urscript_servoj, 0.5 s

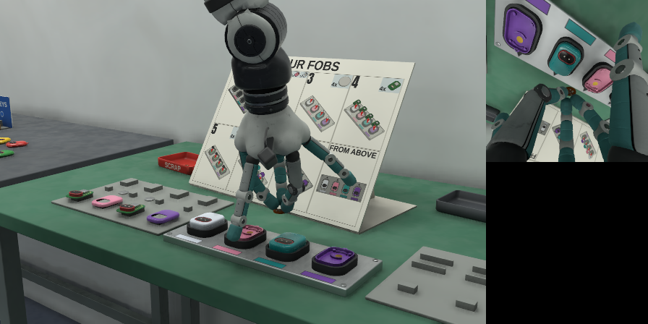R joints 60 44 105 27 23 -135, 380 -464 878, 24 -7 -97, 62 78 10, 5, tips 0 -11 147, 102 -34 138, 7 11 148, -5 6 146, -102 -34 138. Torso joints 755. Base. Camera -388 -700 1138, 90 35 -24, 36 -93 -1
servoj([1.0445, 0.7695, 1.8305, 0.4685, 0.3953, -2.3577])
rq_move(247)
set_thumb([0.000, -0.011, 0.147])
set_index([0.102, -0.034, 0.138])
set_middle([0.007, 0.011, 0.148])
set_ring([-0.005, 0.006, 0.146])
set_little([-0.102, -0.034, 0.138])
set_torso([0.755])
set_base([0.000, 0.000, 0.0000])

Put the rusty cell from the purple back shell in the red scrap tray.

servoj([0.8174, 0.6718, 2.0399, 0.5324, 0.2661, -2.1348])
rq_move(255)
set_thumb([0.000, -0.007, 0.145])
set_index([0.106, -0.035, 0.134])
set_middle([0.004, 0.006, 0.145])
set_ring([-0.004, 0.005, 0.144])
